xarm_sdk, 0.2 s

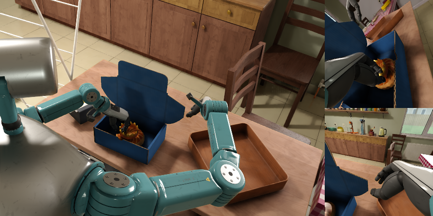R 678 -219 962, 11 58 -81, 98 -18 0, 26, tips 15 26 124, 21 67 125, 4 68 125. L 576 38 820, 3 -4 -100, -58 82 -5, 2, tips 15 -39 125, 21 -56 126, 4 -54 126. Base. Camera -259 -454 1778, 71 27 -65, 42 -90 9
right.set_servo_cartesian([678.2, -219.1, 961.5, 179.9, -36.1, 79.8])
right.set_gripper_position(230)
right.move_thumb(15.0, 26.4, 124.3)
right.move_index(21.1, 67.1, 125.4)
right.move_middle(4.2, 67.6, 125.2)
left.set_servo_cartesian([575.9, 37.9, 820.0, -177.0, -0.1, -144.8])
left.set_gripper_position(14)
left.move_thumb(15.4, -38.7, 124.9)
left.move_index(21.1, -56.1, 125.6)
left.move_middle(4.2, -54.4, 125.7)
base.move(0.0, 0.0, 0.0)

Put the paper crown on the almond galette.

right.set_servo_cartesian([678.1, -218.8, 961.3, 179.9, -36.1, 79.8])
right.set_gripper_position(232)
right.move_thumb(15.2, 26.2, 124.4)
right.move_index(21.0, 66.9, 125.8)
right.move_middle(4.2, 67.8, 125.0)
left.set_servo_cartesian([575.9, 37.9, 811.0, -177.0, 0.0, -144.8])
left.set_gripper_position(0)
left.move_thumb(15.4, -39.7, 124.9)
left.move_index(21.1, -55.1, 125.6)
left.move_middle(4.3, -53.3, 125.0)
base.move(0.1, 0.2, 0.0)
